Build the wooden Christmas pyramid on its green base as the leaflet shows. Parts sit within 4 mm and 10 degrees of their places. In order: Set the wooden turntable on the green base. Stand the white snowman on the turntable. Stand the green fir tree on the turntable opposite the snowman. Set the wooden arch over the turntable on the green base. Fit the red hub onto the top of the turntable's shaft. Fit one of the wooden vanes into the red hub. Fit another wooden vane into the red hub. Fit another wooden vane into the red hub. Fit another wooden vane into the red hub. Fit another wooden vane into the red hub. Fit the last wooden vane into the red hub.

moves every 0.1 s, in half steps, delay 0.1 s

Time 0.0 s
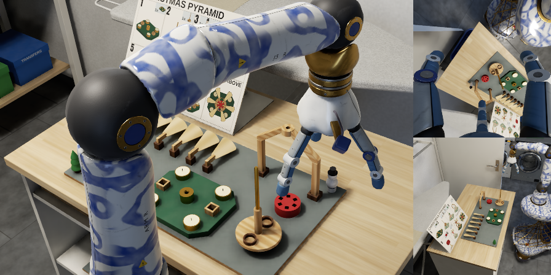C538 R535657429500600500412500547142t500418647i571541647m429541647e469593381

hold
B501503500
B503511500
B505523500
B508535500
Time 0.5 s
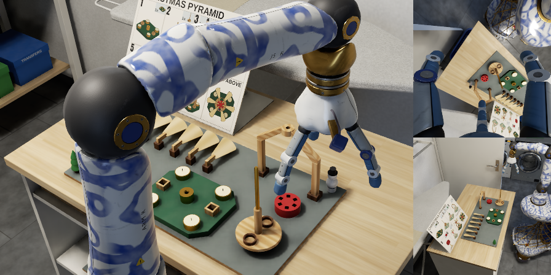C538 R532657432500600501412500547142t500418647i571541647m429541647e466593384

B511545501
B513551501
B513556500
B513558500
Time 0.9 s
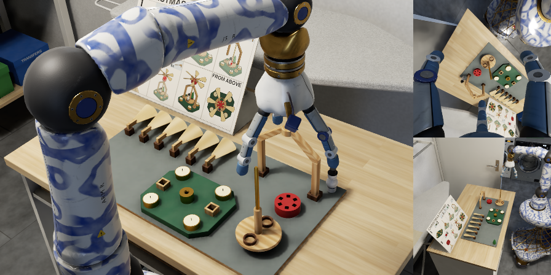C538 R516657446500600501412500547142t500418647i571541647m429541647e450593398

B514558500
B513555501
B512549501
B510541501
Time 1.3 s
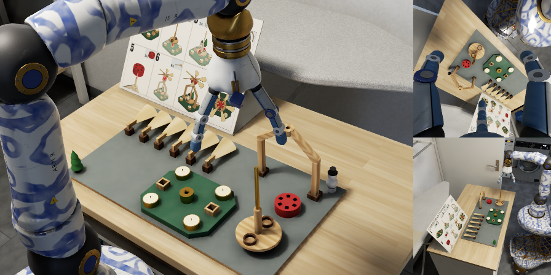C538 R497657462500600500412500547142t500418647i571541647m429541647e432593413

B508531500
B505521500
hold
hold
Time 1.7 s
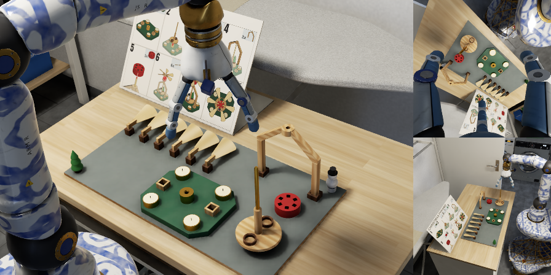C538 R490657469500600500412500547142t500418647i571541647m429541647e425593420

hold
hold
hold
hold
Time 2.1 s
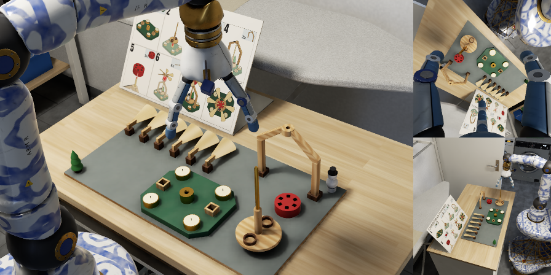C538 R490657468500600500412500547142t500418647i571541647m429541647e425593420

hold
R506494499t500505500i495497500m505497500
R515494498500502500500t500511500i491495500m509495500
R530520499500508500500t500512500i490494500m510494500
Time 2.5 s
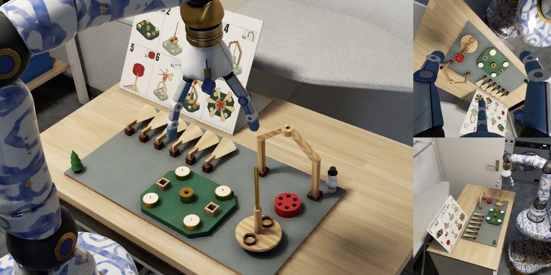C538 R492657468500600501412500548137t500423647i566538647m434538647e426593420

R543550499500514500500t500510500i491495500m509495500
R551576497500518500500t500507500i491495500m509495500
R551590497500520500500t500505500i491495500m509495500
R546596497500522500500t500505500i491495500m509495500
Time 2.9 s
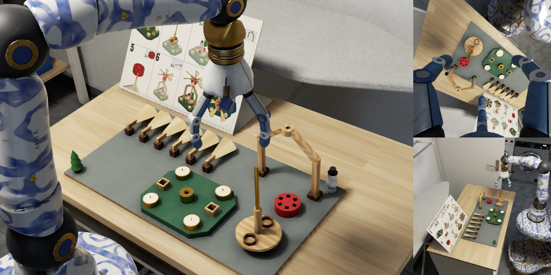C538 R502671468500600500418499558112t500434647i555532647m445532647e432594428

R543596499499522498500t500506500i491495500m509495500
R535586497499520498500t500507500i491495500m509495500
R524574498499516498500t500508500i491494500m509494500
R513552499t500508500i490494500m510494500
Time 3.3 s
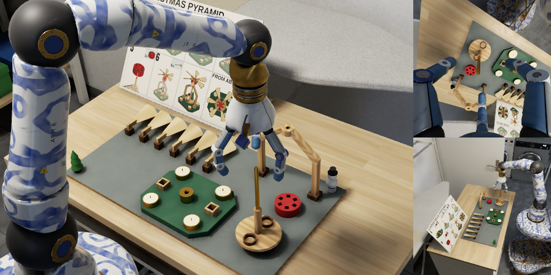C538 R509689467499600499427500569091t500442647i545526647m455526647e440597437

R504532500502504499500t500508500i490494500m510494500
R502514499t500508500i490494500m510494500
Rt500508500i489494500m511494500
Rt500510500i489494500m511494500
